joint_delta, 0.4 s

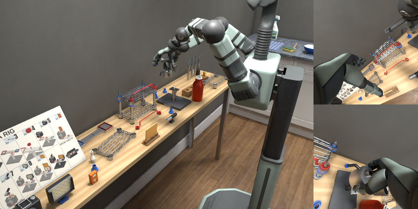R joints 133 -12 20 81 45 -24 37, 607 -145 253, 1 1 -100, 72 -70 0, 49, tips 13 8 105, 18 70 106, 2 70 105, -11 64 102. L joints 154 22 53 106 58 -17 -9, 504 113 406, 0 1 -100, -100 0 0, 81, tips 13 10 103, 18 -89 104, 3 -89 105, -11 -90 102. Torso joints 837. Base. Camera -68 1325 914, 40 -78 -49, -89 -46 1

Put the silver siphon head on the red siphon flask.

R496494498490502494498485t503543486i499474494m501483496r500496499 L498504497498498501495500 B480473468
